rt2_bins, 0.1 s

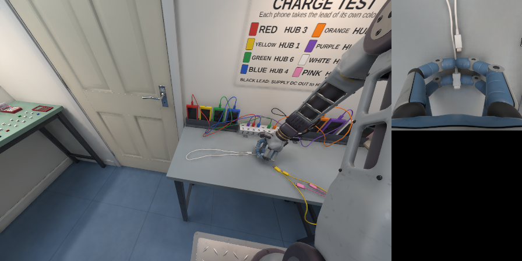R 751 -67 856, 0 32 -95, 100 2 1, 0, tips 18 -8 130, 18 5 130, -18 14 130, -18 -15 130. Base. Head 9 42. Camera 281 202 1415, 73 11 -67, 15 -99 0

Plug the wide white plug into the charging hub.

0 128 128 128 128 128 128 255 128 128 128 128 128 128 128 128 128 128 128 128 128 128 128 128 128
